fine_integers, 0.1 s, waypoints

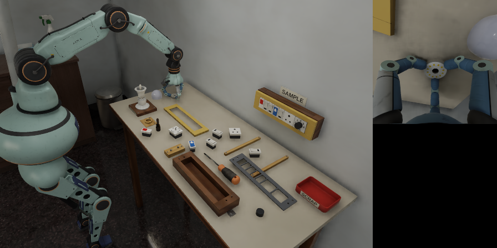R 605 -10 803, 0 1 -100, 17 98 0, 39, tips 0 -26 132, 24 14 132, -24 14 132. Base. Camera -70 -1150 1529, 45 69 -57, 83 -55 0
60501,-1044,80327,-2728,-31262,-80,3887,0,-2634,13235,2399,1402,13183,-2433,1420,13182,0,0,0

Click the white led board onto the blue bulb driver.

60487,-1043,80271,-2588,-31231,-148,2387,0,-628,12068,-57,-60,11328,119,-36,11351,64,-47,-8
